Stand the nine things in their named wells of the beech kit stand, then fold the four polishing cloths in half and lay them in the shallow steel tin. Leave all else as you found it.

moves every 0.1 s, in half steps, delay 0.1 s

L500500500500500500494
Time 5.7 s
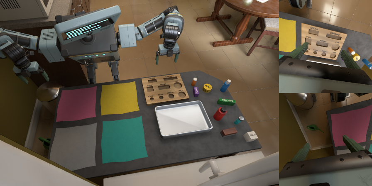C555 R348680401500600500599500515110e287629447 L542680439500600501599500515110e554644513

L508504500e495492505
L524508498500500500493e490480509
L542512495e491484506
L558518493500500500494
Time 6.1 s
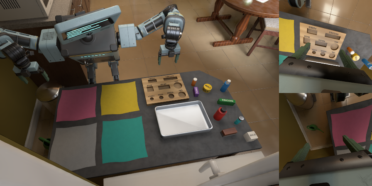C555 R348680401500600500599500515110e287629447 L546681439500600501599500515097e553642514

L568524493
L574524491500500498494
L576524491
L574524491500500500494
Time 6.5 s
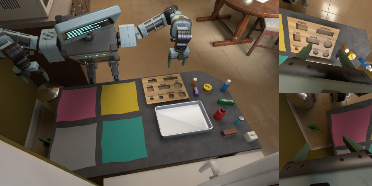C555 R348680401500600500599500515110e287629447 L560686437500600501599500515085e554643513

L576526491
L577524493500500498493
L577526493
L576524491500500498494
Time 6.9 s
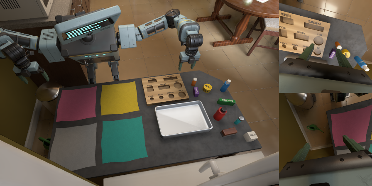C555 R348680401500600500599500515110e287629447 L577691435500600501599500515072e557648509

L574524491
L570522492500500498494
L560520493
L546514494
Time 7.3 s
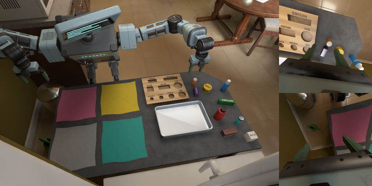C555 R348680401500600500599500515110e287629447 L592696434500600500599500515060e560654503

L526508496
L510502498
hold
hold
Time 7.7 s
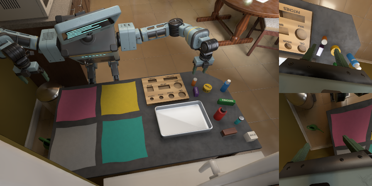C555 R348680401500600500599500515110e287629447 L597698433500600500599500515060e561658499

L500502500500500500497
L500510500500500500497
L500522498
L498538499
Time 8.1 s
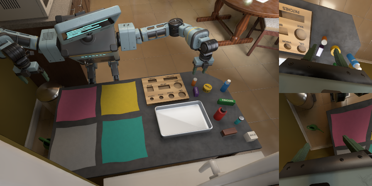C555 R348680401500600500599500515110e287629447 L597700433500600500599500515057e561658500

L498550499500500500497
L498554499
L498554499
L498554499
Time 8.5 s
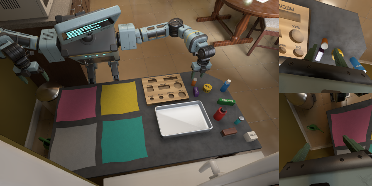C555 R348680401500600500599500515110e287629447 L597710432500600500599500515054e561659501

L498552499499500502497
L498542500
L498530500
L500514500
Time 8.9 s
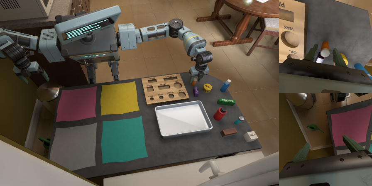C555 R348680401500600500599500515110e287629447 L596720432499600500599501515051e561660501

L500504500
hold
L500500500500500500497
hold
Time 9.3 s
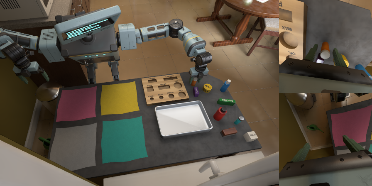C555 R348680401500600500599500515110e287629447 L596721432499600500599501515051e561660501

L500500500500500500497
hold
L500500500500500500497
hold
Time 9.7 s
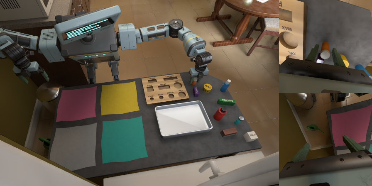C555 R348680401500600500599500515110e287629447 L596721432499600500599501515042e561660501

L500500500500500500497
hold
L500500500500500500497
hold
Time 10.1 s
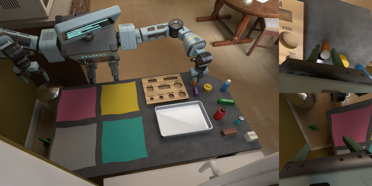C555 R348680401500600500599500515110e287629447 L596722432499600500599501515036e561660501

L500500500500500500497
hold
L500500500500500500497
hold
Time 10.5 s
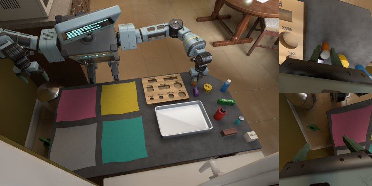C555 R348680401500600500599500515110e287629447 L596722432499600500599501515030e561660501

L500500500500500500497
hold
L500500500500500500497
hold
L500500500500500500497
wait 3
L500486500
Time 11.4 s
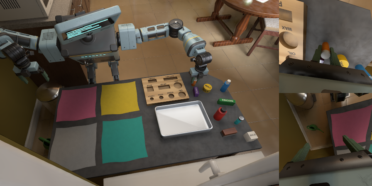C555 R348680401500600500599500515110e287629447 L596722432499600500599501515025e561660501

L500468498
L500450498
L497442497
L481442490
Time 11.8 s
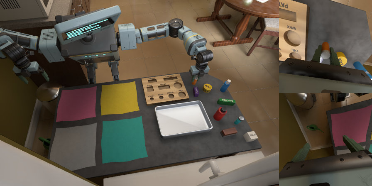C555 R348680401500600500599500515110e287629447 L596715432499600500599501515025e561660501

L462452481
L448472472
L438492468
L433502465
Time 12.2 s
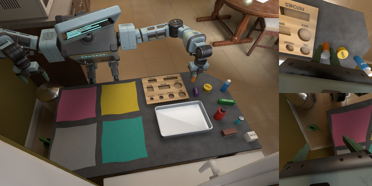C555 R348680401500600500599500515110e287629447 L589705428499600500599501515025e562660500

L433502465e504514483
L433502465e500486484
L434502467e496462484
L433502465
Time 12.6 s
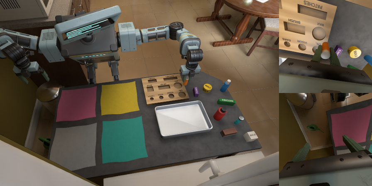C555 R348680401500600500599500515110e287629447 L575706421500600500599500515025e562662496

L433502465
L433502465
L433500465499498502500
L434500467
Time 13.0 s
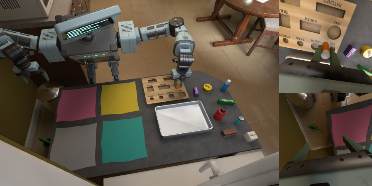C555 R348680401500600500599500515110e287629447 L560706414500600500599500515025e560651491

L434500467
L436502467
L436504467
L441512470
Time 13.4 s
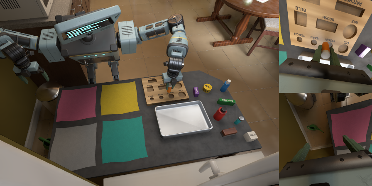C555 R348680401500600500599500515110e287629447 L546706406500600500599500516025e557641482

L450520474
L469528483
L486528493
L496518499
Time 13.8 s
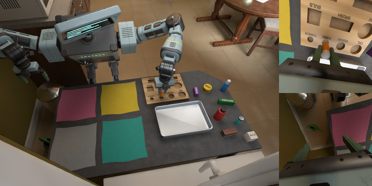C555 R348680401500600500599500515110e287629447 L535710401500600500599500516025e553637474

L500506500
hold
hold
L502504501
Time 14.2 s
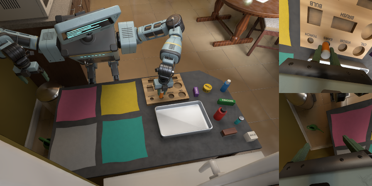C555 R348680401500600500599500515110e287629447 L535713401500600500599500516025e554637473

L504508501
L504512501
L504510501
L502506500
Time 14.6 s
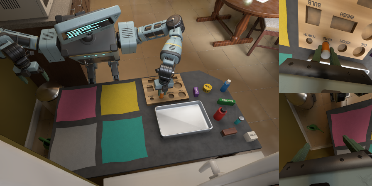C555 R348680401500600500599500515110e287629447 L536715401500600500599500516025e554638473

L500502500
hold
hold
L500506500
L500512500
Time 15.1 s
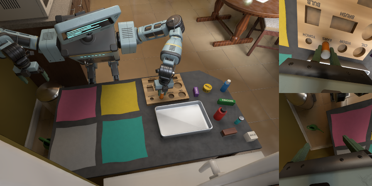C555 R348680401500600500599500515110e287629447 L536715401500600500599500516025e554638473

L500514500
L500514500
L500514500
L500512500
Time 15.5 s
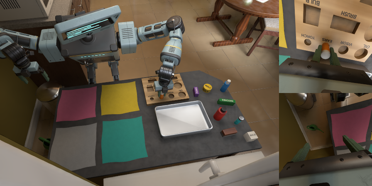C555 R348680401500600500599500515110e287629447 L536718401500600500599500516025e554639472

L500508500
hold
hold
L500500500500500500522
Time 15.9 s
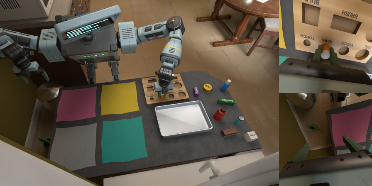C555 R348680401500600500599500515110e287629447 L536720401500600500599500516025e554640472

hold
hold
hold
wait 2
L500488500
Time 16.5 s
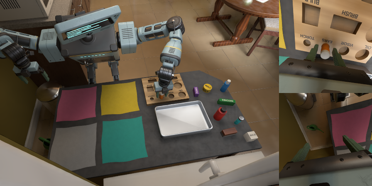C555 R348680401500600500599500515110e287629447 L536720401500600500599500516047e554640472

L500472500
L500454498
L504444499
L517442502502502500500
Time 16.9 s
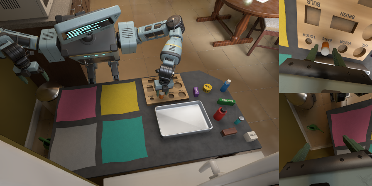C555 R348680401500600500599500515110e287629447 L536714401500600500599501516047e554638473

L533450506
L550474510500504500500
L564496515500506500500
L570506515500508500500
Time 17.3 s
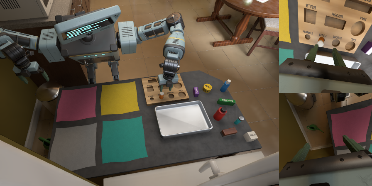C555 R348680401500600500599500515110e287629447 L542704402500600500599500514047e555638477

L571506513500508500500
L570506515502506500500
L569506513500506498500
L569506513500506498500
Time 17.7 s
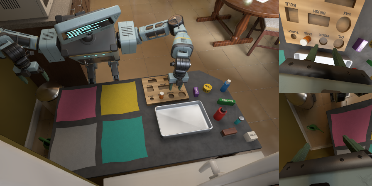C555 R348680401500600500599500515110e287629447 L557705405499600500600501509047e558644482

L570506515500506500500
L570506515502506500500
L569506513501506498500
L569504513500506498500
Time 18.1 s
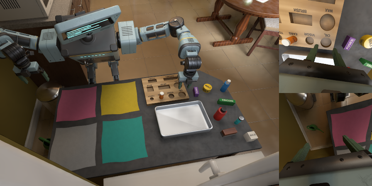C555 R348680401500600500599500515110e287629447 L572706408498600500600502504047e559648484

L570504515500508498500
L568508516500508498500
L566512514500506500500
L554530511502504500500
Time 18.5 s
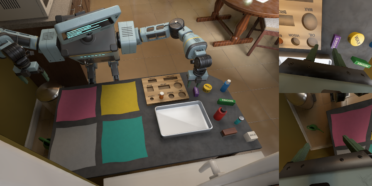C555 R348680401500600500599500515110e287629447 L587708411499600500600501499047e560650483

L541548508501504498500
L522558505
L507558502
L500550500
